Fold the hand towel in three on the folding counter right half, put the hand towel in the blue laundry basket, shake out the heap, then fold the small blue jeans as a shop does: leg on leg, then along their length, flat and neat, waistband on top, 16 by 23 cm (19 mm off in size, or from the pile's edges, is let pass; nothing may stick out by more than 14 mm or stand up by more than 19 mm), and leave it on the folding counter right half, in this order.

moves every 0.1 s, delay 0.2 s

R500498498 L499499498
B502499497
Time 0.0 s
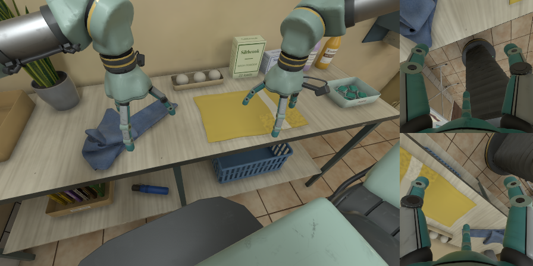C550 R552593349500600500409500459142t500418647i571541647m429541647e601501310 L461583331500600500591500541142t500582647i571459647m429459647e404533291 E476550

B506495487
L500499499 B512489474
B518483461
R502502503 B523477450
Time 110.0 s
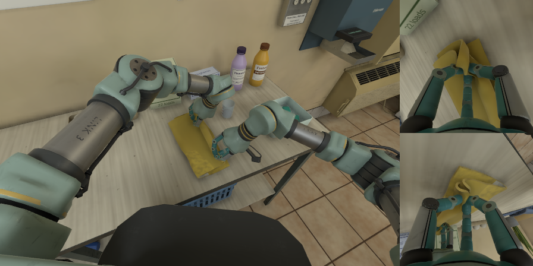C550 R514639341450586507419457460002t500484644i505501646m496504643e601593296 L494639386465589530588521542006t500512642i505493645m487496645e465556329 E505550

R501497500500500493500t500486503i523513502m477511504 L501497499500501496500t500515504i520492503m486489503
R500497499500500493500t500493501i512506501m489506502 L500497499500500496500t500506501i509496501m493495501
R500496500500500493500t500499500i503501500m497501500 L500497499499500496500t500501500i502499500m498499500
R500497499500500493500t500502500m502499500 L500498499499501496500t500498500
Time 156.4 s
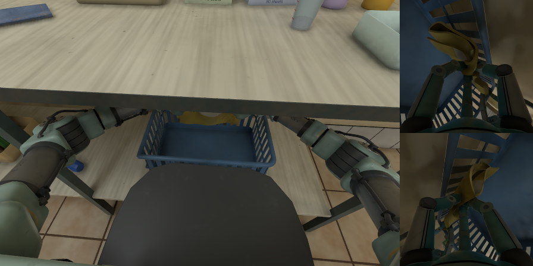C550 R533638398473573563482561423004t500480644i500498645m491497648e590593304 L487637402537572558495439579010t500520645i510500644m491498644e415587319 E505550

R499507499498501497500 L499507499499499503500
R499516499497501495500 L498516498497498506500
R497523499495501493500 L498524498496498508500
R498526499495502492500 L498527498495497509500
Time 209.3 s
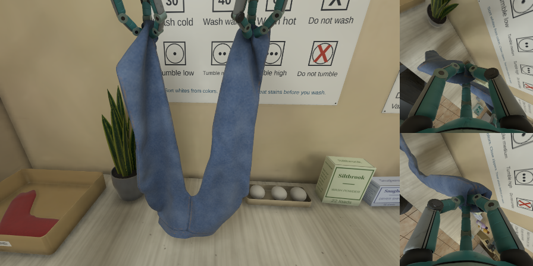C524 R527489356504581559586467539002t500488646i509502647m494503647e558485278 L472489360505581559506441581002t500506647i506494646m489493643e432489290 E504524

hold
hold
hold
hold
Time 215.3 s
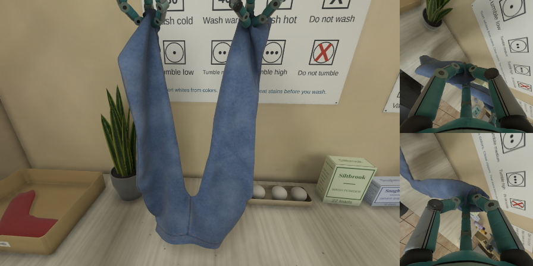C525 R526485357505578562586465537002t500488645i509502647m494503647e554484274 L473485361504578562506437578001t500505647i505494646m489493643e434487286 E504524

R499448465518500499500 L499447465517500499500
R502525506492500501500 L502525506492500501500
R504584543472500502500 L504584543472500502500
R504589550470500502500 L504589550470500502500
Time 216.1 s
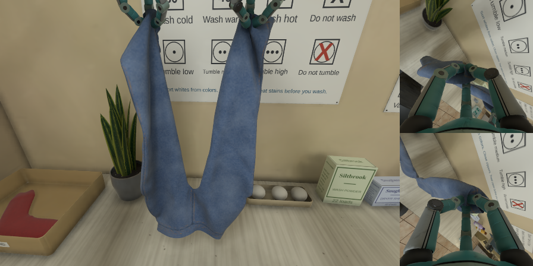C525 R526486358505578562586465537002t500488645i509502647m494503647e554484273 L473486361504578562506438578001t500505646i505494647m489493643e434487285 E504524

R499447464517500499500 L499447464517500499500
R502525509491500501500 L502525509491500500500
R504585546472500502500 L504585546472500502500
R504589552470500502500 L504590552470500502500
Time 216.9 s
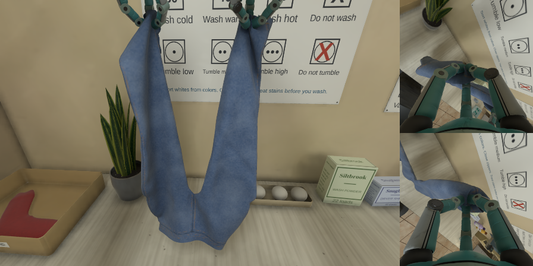C525 R526487358505579561586466538002t500488645i509502647m494503647e554484273 L473487361504579561506438579001t500505646i505494647m489493643e434487285 E504524

hold
hold
hold
hold
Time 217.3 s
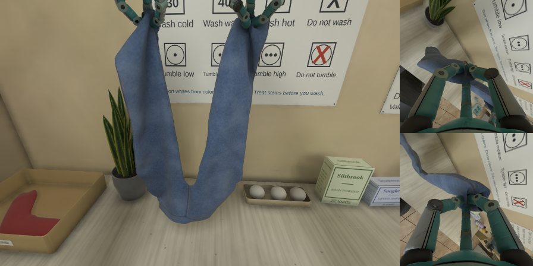C524 R525484356505578562586465537002t500488645i509502647m494503647e555484278 L473484359505578563506437578001t500505646i505494647m489493643e433487290 E504524

R501500501 L500500501499500500500
hold
L500495490
hold
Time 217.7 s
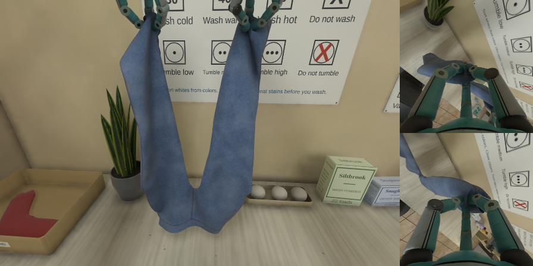C525 R525486357505579561586466538002t500488645i509502647m494503647e554484276 L473486361505579561506439579001t500505646i505494647m489493643e434487287 E504524

hold
hold
hold
R501501502 L500500502
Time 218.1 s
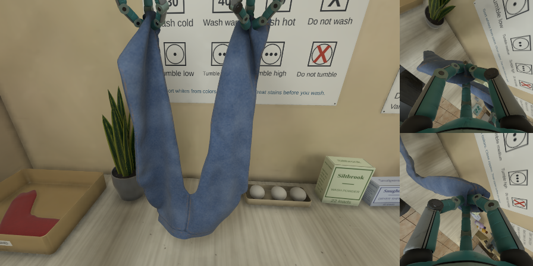C524 R526485357505579562586466538002t500488645i509502647m494503647e555484277 L473485360505579561506438579001t500505646i505494647m489493643e434487289 E504524

R501500500 L500500501
R501500499 L500500500
R501500499
hold
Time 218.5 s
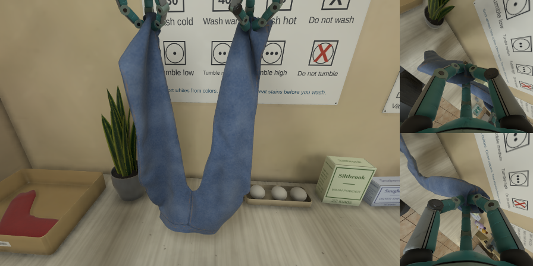C524 R526486357505579561586466538002t500488645i509502647m494503647e555484277 L473486361505579561506439579001t500505646i505494647m489493643e434487288 E504524

hold
hold
hold
hold
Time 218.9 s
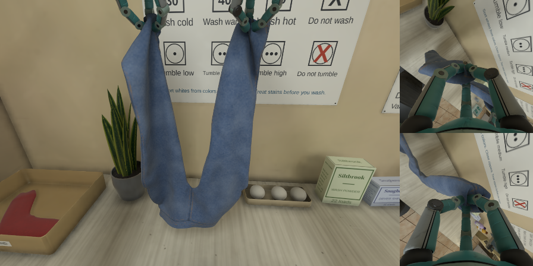C524 R526486358505579561586466538002t500488645i509502647m494503647e555485278 L473486362505579561506439579001t500505646i505494647m489493643e434488289 E504524

hold
hold
hold
hold
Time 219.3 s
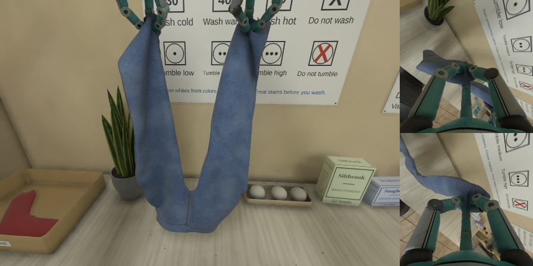C524 R526486358505579561586466538002t500488645i509502647m494503647e555485277 L473486361505579561506439579001t500505646i505494647m489493643e434488289 E504524

hold
hold
hold
hold
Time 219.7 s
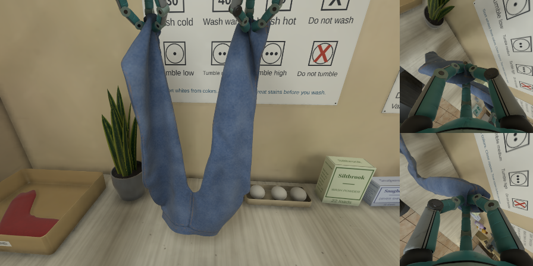C524 R526486358505579561586466538002t500488645i509502647m494503647e555485277 L473486362505579561506439579001t500505646i505494647m489493643e434488289 E504524

hold
hold
hold
hold
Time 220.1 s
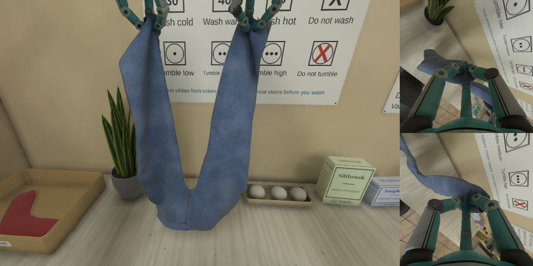C524 R526486358505579561586466538002t500488645i509502647m494503647e555485277 L473486361505579561506439579001t500505646i505494647m489493643e434488289 E504524

hold
hold
hold
hold
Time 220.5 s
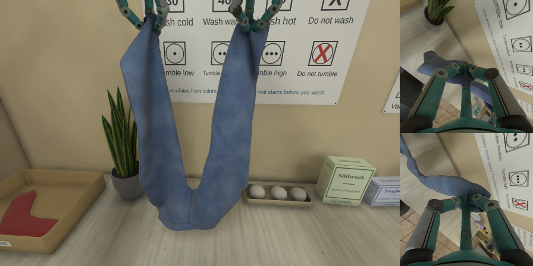C524 R526486358505579561586466538002t500488645i509502647m494503647e555485277 L473486361505579561506439579001t500505646i505494647m489493643e434488289 E504524

hold
hold
hold
hold
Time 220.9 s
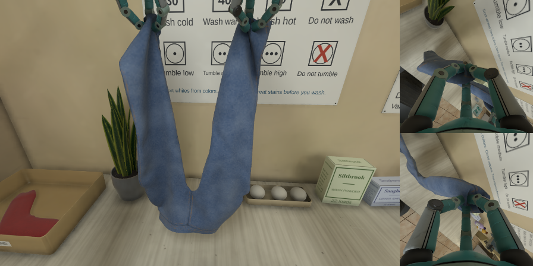C524 R526486358505579561586466538002t500488645i509502647m494503647e555485277 L473486361505579561506439579001t500505646i505494647m489493643e434488289 E504524

hold
hold
hold
hold
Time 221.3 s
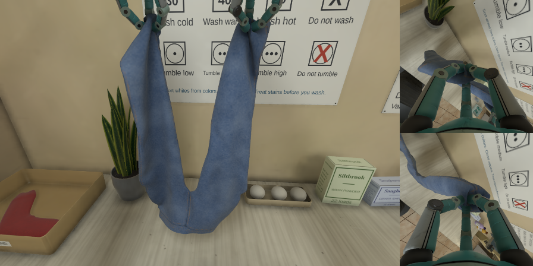C524 R526486358505579561586466538002t500488645i509502647m494503647e555485277 L473486361505579561506439579001t500505646i505494647m489493643e434488289 E504524

hold
hold
hold
hold
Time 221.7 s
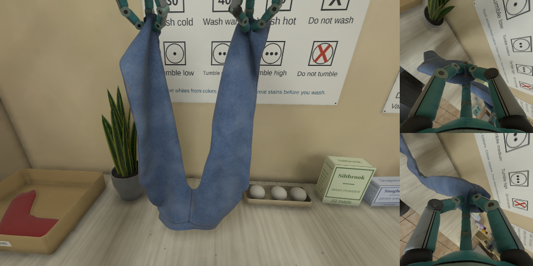C524 R526486358505579561586466538002t500488645i509502647m494503647e555485277 L473486361505579561506439579001t500505646i505494647m489493643e434488289 E504524

hold
hold
hold
hold
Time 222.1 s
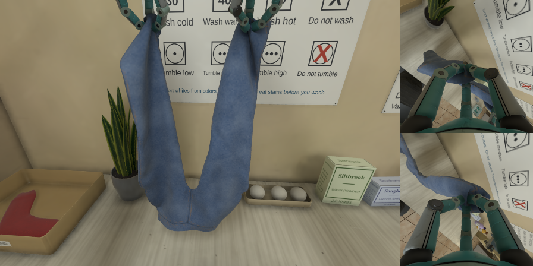C524 R526486358505579561586466538002t500488645i509502647m494503647e555485277 L473486361505579561506439579001t500505646i505494647m489493643e434488289 E504524

hold
hold
hold
R495499493499501502500 L500499500501505501500
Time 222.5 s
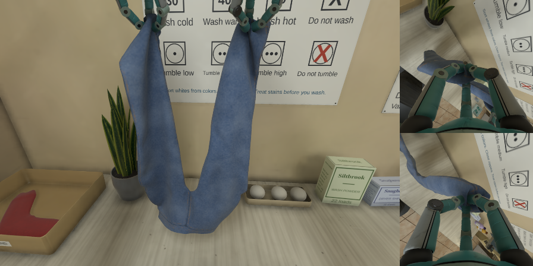C524 R526486358505579561586466538002t500488645i509502647m494503647e555485277 L473486361505579561506439579001t500505646i505494647m489493643e434488289 E504524

R490499488498501503500 L500499501501509503500
R485499483497502505500 L499499503502513504500e495508509
R483499482497502505500 L499499503502514504500
R483499482497502506500 L499499504502515504500
